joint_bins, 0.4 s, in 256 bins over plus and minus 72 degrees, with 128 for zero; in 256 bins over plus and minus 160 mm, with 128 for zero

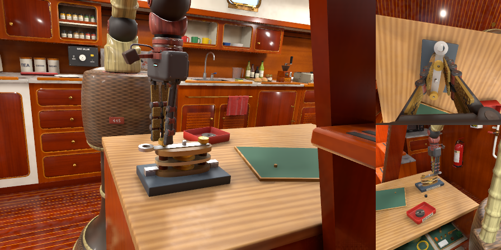R joints -16 37 24 72 0 47 -102, 690 195 118, 0 0 -100, -88 -48 0, 24. Torso joints 328. Base. Camera 1246 190 285, -96 10 -25, 9 99 6

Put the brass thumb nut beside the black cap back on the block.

128 128 128 128 128 129 220 27 128 128 128 128
